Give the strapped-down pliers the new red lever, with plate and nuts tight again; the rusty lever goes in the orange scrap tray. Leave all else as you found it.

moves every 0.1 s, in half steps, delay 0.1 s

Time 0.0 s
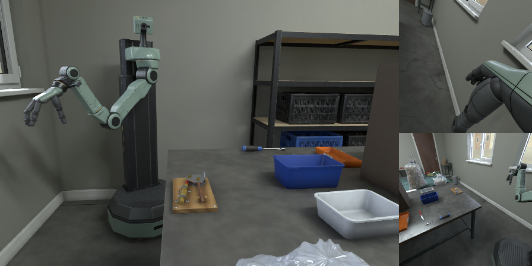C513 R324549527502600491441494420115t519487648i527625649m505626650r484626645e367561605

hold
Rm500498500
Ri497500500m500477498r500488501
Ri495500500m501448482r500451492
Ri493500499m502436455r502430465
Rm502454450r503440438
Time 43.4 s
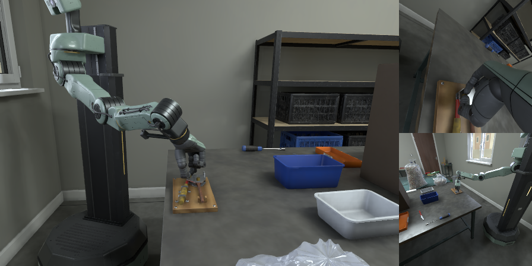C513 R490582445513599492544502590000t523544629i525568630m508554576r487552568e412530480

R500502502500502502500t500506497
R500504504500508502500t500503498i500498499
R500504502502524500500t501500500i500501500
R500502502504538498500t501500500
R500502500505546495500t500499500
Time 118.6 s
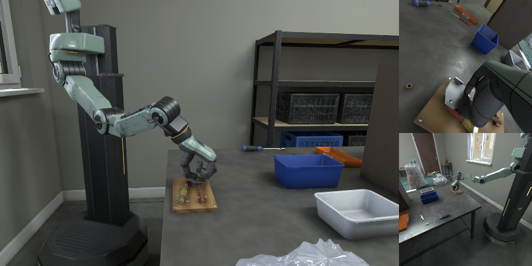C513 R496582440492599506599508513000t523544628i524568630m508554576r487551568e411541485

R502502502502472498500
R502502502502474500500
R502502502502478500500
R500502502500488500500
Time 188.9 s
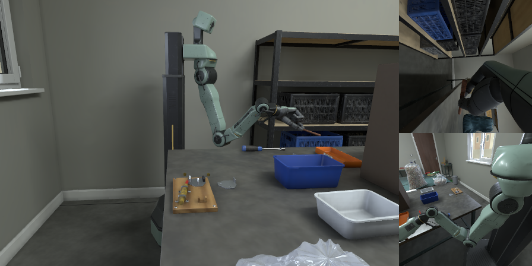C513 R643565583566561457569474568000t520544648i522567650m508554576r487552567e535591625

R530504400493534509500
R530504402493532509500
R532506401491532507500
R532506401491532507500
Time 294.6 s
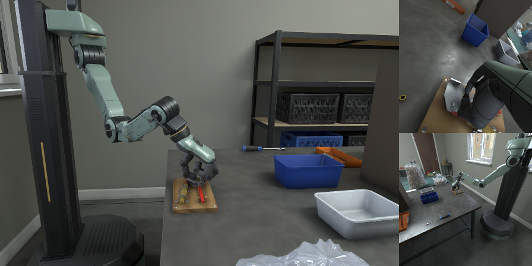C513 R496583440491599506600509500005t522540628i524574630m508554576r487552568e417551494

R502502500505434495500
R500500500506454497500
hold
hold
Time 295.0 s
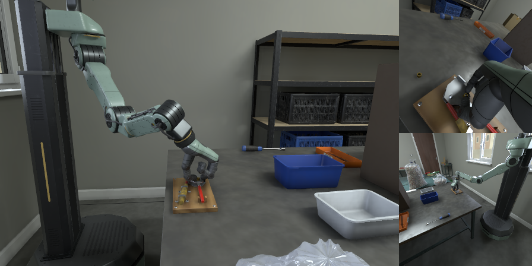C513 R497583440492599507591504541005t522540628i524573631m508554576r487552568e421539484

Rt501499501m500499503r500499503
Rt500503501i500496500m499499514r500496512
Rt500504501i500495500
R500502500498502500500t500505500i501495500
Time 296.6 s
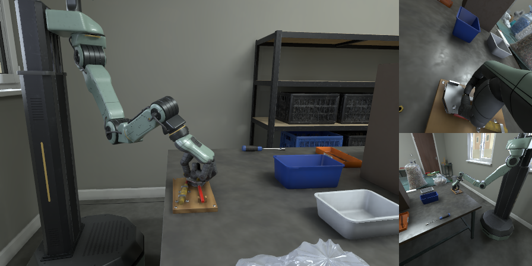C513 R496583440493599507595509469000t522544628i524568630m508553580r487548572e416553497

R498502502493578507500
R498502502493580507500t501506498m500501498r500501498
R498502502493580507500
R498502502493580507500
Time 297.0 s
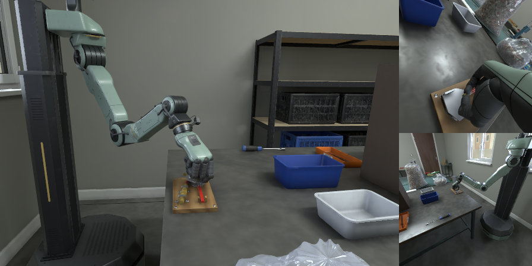C513 R495582440493599507559510420000t522544628i525568630m508553577r487550569e417558506

R498502502493580509500m500501499r500502499
R498502502493576509500
R500502502495566507500
R500502502497552504500
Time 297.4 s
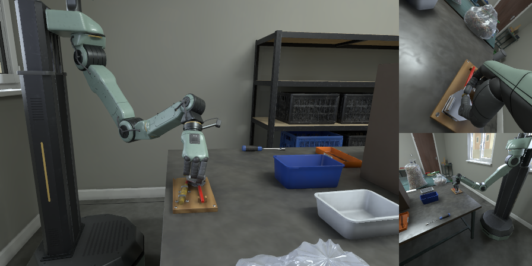C513 R495582440493600506504507400000t522544628i525568630m508554576r487552568e425555510

R500502502498528504500
hold
hold
R502504500500498502500t502504498i501496498
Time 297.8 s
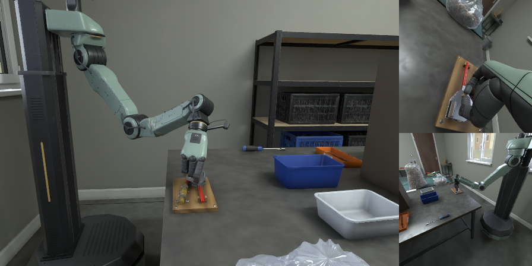C513 R495582440493600506486505401000t521543628i525568630m508554576r487552568e430551510

R502504500500492500500t500501500i500499500
R502504500502474500500t500499500i500501500
R502504498506452497500
R500504498508434497500t501498500i500501500
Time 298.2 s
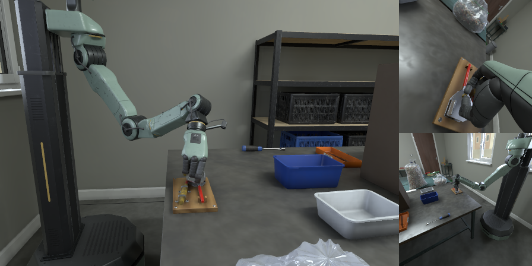C513 R495582440492600506495505400000t520543628i525568630m508554576r487552568e428552511

R500502498507424495500i500502500
R502502498507420493500t500496500i499504500
R502502498507418493500i499504500
R502502500507418493500t499498500i499504500
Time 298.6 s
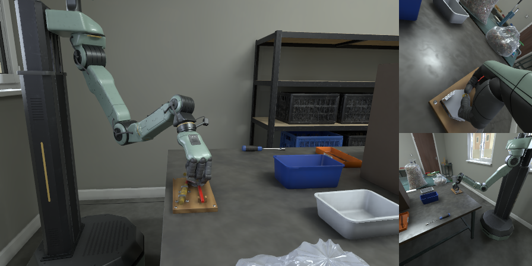C513 R495583440492599507553510416004t521540628i524571629m508554576r487552568e420557509

R502502500507422493500
R502502498505428495500t500501500i500502501
R502500498503450496500
R502500500504478498500i500500501
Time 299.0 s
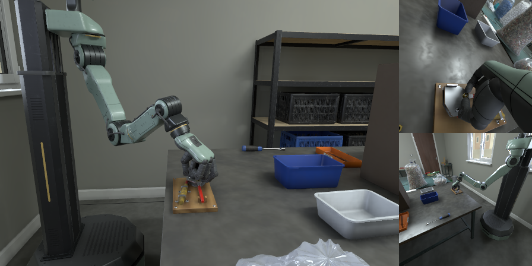C513 R496583439491599506590510457006t521539628i524573629m508554576r487552568e416556502

hold
hold
Rt501500500i499501501m500499503r500499503
Rt502503501i500497501m500498514r500497512
Rt501504501i500496501
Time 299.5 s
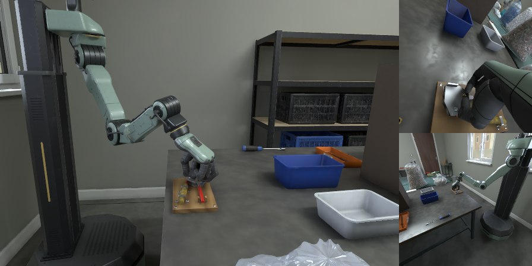C513 R496583440492599507592510462005t521539628i524573630m508554576r487552568e416555500

R498502500500502500500t501504500i501496500
Rt500499500i500495500
R500502500500502500500i500495500
R500502500500504500500t500500499i500499500
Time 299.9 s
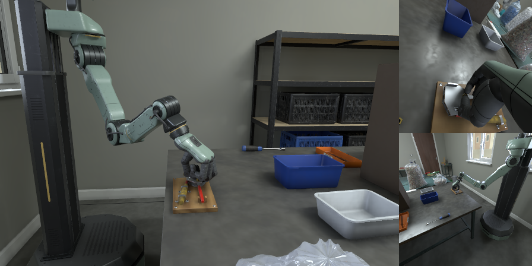C513 R496583440492599507592510461000t522542629i525569630m508552589r487549579e415555500

Rt501504498i501498498m500500498r500500498
R498502502498508502500t501507497i501496497m500500496r500500496
R498502500496526502500t501507497i501494497
R498502502497546504500i501493497m500500496r500500497
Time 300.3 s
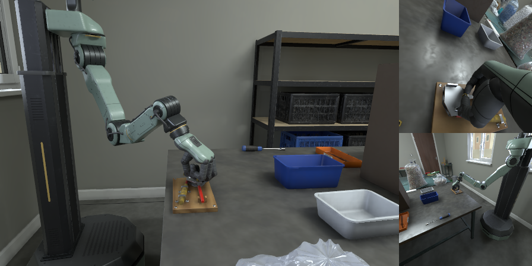C513 R496583440492599507590510459000t522542628i525568630m508552588r487549578e415556501

R498502502495564505500m500500496r500500497
R498502502495576505500m500500496r500500497
R496502502493580507500t502506498m500500496r500500497
R498502502493580507500m500500496r500501497
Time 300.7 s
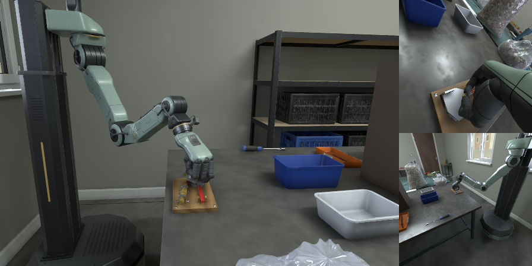C513 R495582440493599507562510422000t521543628i525568630m508552582r487549573e418558507

R500502504493580507500
R500502504493574507500m500500497r500501497
R500502504495566507500
R502502502497546504500t503506498m500501498r500501498
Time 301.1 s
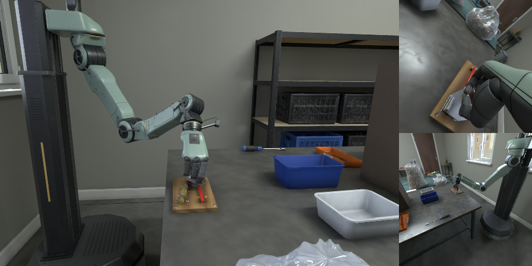C513 R495582440493600507507507401000t521543628i525567630m508552578r487550570e426554510

hold
R502502502498504502500
hold
Ri501495497r500501499
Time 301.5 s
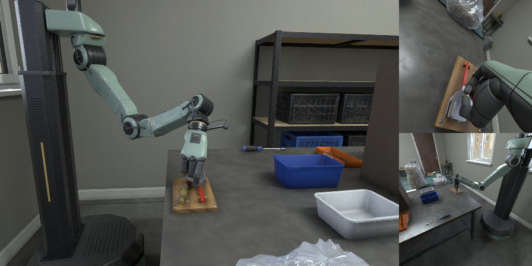C513 R495582440492600506486505401000t520543628i525567630m508553576r487551568e430551510

Rt502503499i501497499
Rt500499500i500499500r500499500
Ri500501500r500499501
hold
Rt500499500i500502500
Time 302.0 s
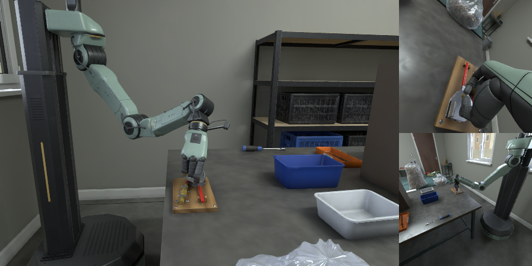C513 R495582440492599506486505401000t520543628i525567630m508553576r487551568e430551510

R500502500t500498500i499502500
Rt500496500i499504500
hold
Rt500498500i499504500
Rt501500500i500503500
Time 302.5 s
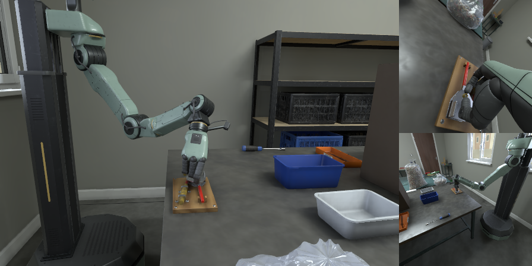C513 R495583441492599506486505401004t520539628i524571630m508553576r487551568e430551510

R500496500t500501500
R500492500t500501500i500501501
R500482500500498500500m500499503r500499502
R498472502502494500500t501500501m500499507r500499506
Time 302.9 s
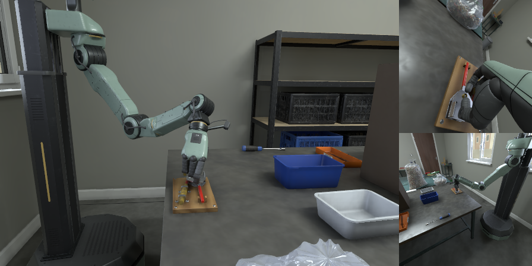C513 R495582440492599506486505401005t520539628i524574630m508553576r487551568e430551510

R497468506502486498500m500500507r500498507
R495472511500476498500t502500501m500500507r500499507
R494484517500464498500t501500500m500500506r500499505
R492494521502456498500m500500505r500500504
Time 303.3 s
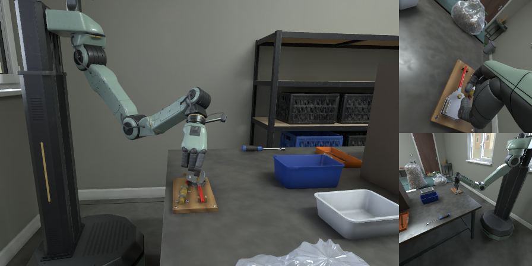C513 R494576442492600506497506400005t521539629i524574630m508553584r487549576e429552511

R491502523502450498500
R491504525502448498500m500500502
R491504525502450496500
R491504523502450496500
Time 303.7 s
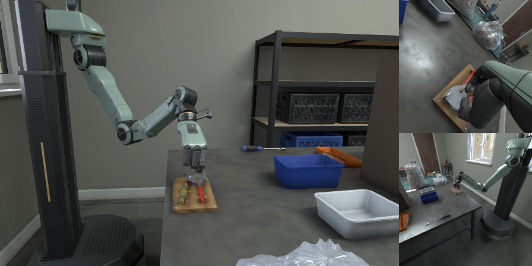C513 R493575447492600504534506406005t522539629i524574631m508552589r487549579e421559513

R489506524502448498500
R491506523502448498500
R491506525503450496500
R491504523503450496500
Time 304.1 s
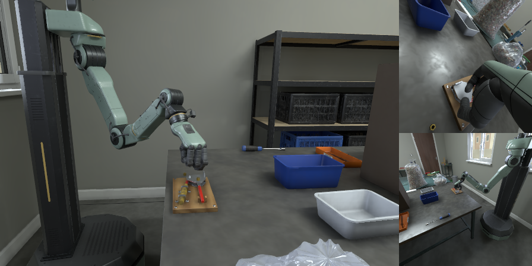C513 R491576452493600501568505427005t522539629i524574631m508552590r487549580e413564514

R489504524502448498500
R491504523502448498500
R491504523503450496500
R489504524504450498500
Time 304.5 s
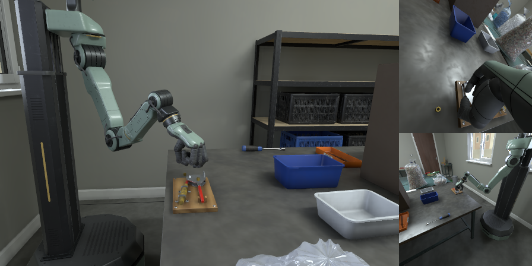C513 R489577457495600499591504459005t522539629i524574631m508552590r487549580e408566513

R489504524502448498500
R491504523502448498500
R491508523504450498500
R491510523504450498500
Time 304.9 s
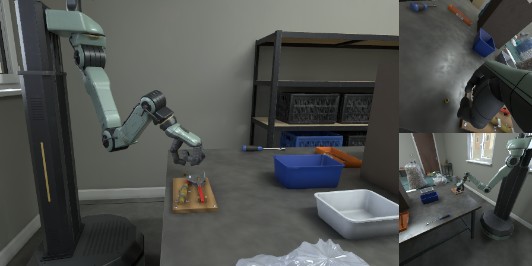C513 R486578463498600499600502498005t522539629i524574631m508552590r487549580e406565511

R492512521504452498500
R492516517502458498500
R494516515502468500500
R497514510502480500500
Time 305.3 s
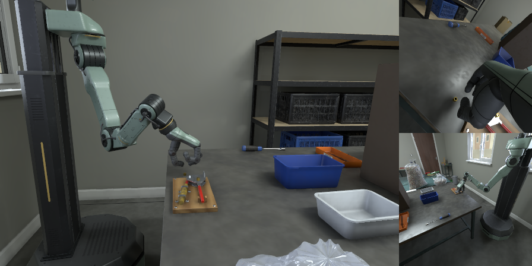C513 R485580467500600500595500530005t522539629i524574631m508552590r487549580e406564508

R499510506502490500500
hold
R500500500500500500500
hold
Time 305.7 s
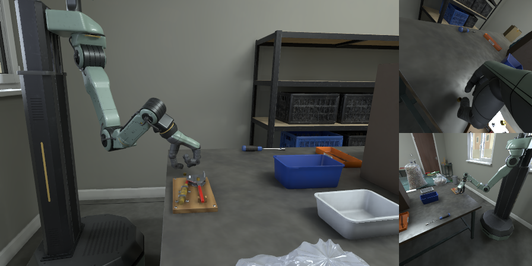C513 R484583469500600501590499543005t522539629i524574631m508552590r487549580e406564507

Rt500499500
R500502500500502500500t500498500i499502500
R500506500500504500500
R500512500500508500500i500501500
R500518500500510500500
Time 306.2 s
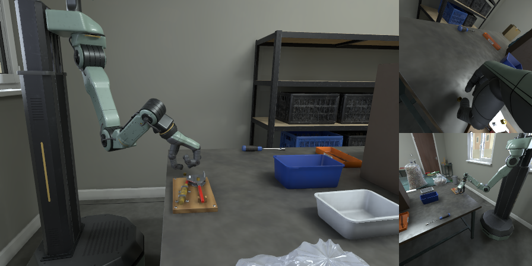C513 R484584469500600501591499541007t522538629i523576631m508552590r487549580e406564508

R500520502500510500500
R500522502500510500500
R500522500
R500518500500502500500
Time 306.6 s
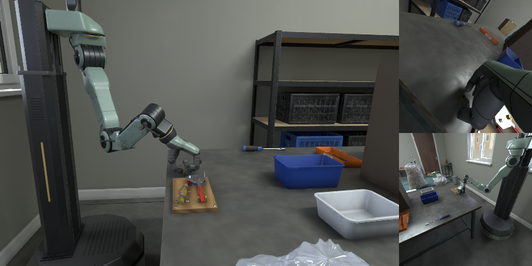C513 R484589469500600501594499534007t522538629i524576631m508552590r487549580e404566511

R500510500
R500506500
hold
hold
Rt501502500i500499500
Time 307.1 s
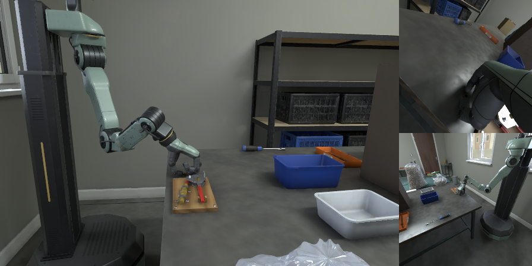C513 R484591469501600501594499533007t522537629i524575630m508552590r487549580e403567511

Rt500505500i500496500
Ri500496501
Ri500496501
Rt500502500i500496501
Rt500502500i500495500
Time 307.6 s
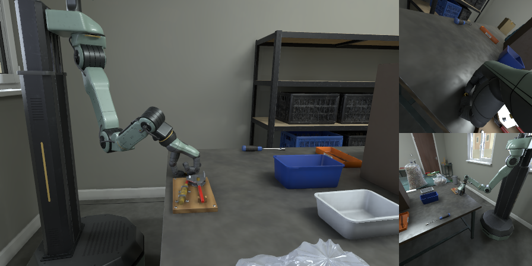C513 R484591469501600501594499533001t522542629i524572630m508552590r487549580e403567511

Rt500503500
Rt500500499i500499499
Rt501502498i501498499m500500497r500500498
Rt501503497i501497498m500499496r500500496
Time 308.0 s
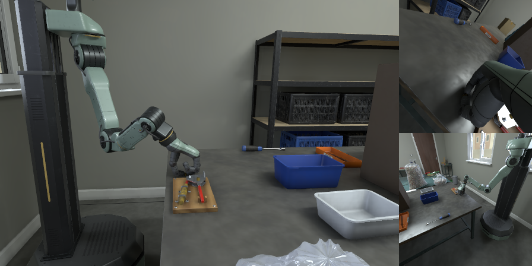C513 R484591469501600501594499533000t522543629i524569630m508552590r487549580e403567511

Rt501504498
Rm500500496r500500496
Ri500497499m500500496r500500497
Rm500500496r500500497
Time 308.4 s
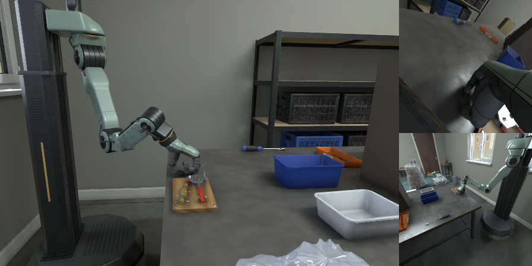C513 R484591469500600501594499533000t522544627i525569630m508552585r487549575e403567511

Rt500503499m500500496r500501497
R500500500
R500496500m500500496r500501497
R502486498
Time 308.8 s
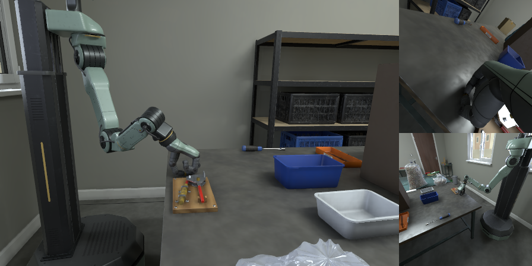C513 R484591469500600501594499533000t522544628i525568630m508552580r487550571e403567511

R501474494498496500500i501496499m500501497r500501497
R504464483498488500500
R507458473500480500500
R509460459502470500500
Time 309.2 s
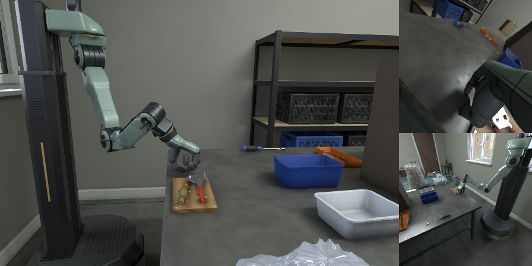C513 R484587468500600500593500536000t522543628i525568630m508552577r487550569e405565508

R510468448500460500500
R512482446500458500500t501504499m500501499r500501499
R514494448500460500500
R512500450500462500500
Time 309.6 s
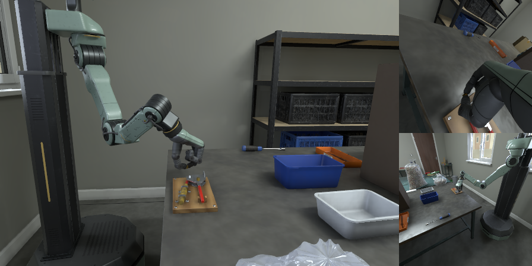C513 R487579457500600501579499561000t522543628i525568630m508553576r487551568e414553495

R511500454500466500500
R508502465498474500500
R505502477498482500500
R503502488500490498500
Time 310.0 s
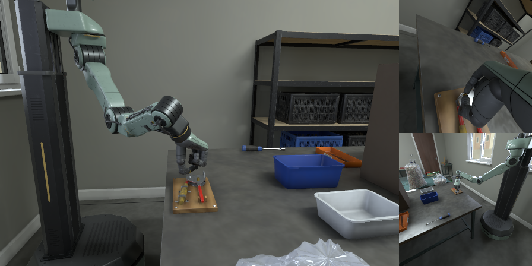C513 R489579448500600501562499578000t522543628i525568630m508554575r487552567e421538484

hold
R500500500498500500500
hold
hold
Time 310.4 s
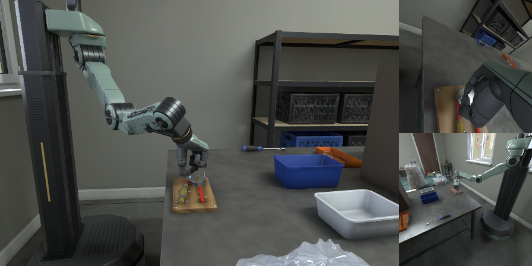C513 R490580445501600501557499582000t522543628i525568630m508554575r487552567e423535482

hold
hold
R500502502
R500504502
R500506502
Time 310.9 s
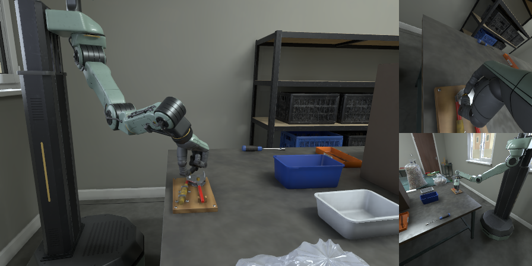C513 R490580446500600500557500582000t522543628i525568630m508554575r487552567e423536483

R500508500498500500500
R500508500
R500506500
hold
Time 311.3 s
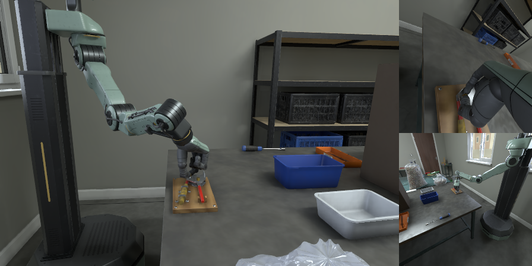C513 R490582445500600499557500582000t522543628i525568630m508554575r487552567e422536483

R500502502
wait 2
R498502502495502495500t501505498i500495497
R498504502492504487500t501506498i501494497
R498504502490504483500t501507497
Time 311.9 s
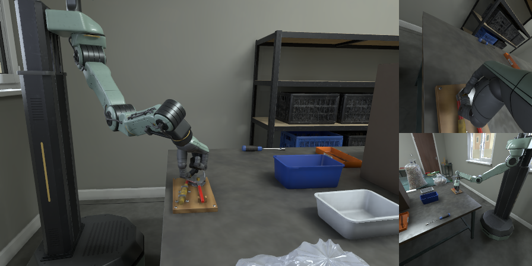C513 R490582445502600498557500582000t522543628i525568630m508554575r487552567e422538484

R498504502490508485500i501494497
R498504500497526490500
R498504500503546494500t502508497i501493497
R498504500507566493500
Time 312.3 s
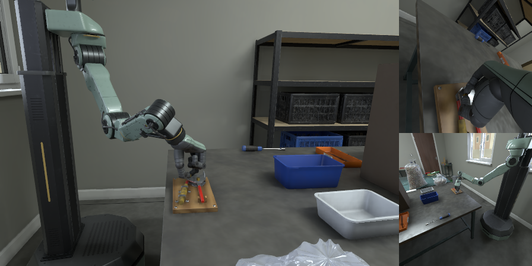C513 R490582445512599492566498576000t522543628i525568630m508554575r487552567e416547489

R498504498509580493500
R498504498509584493500
R498504500509582493500t502507497
R498504500509578493500
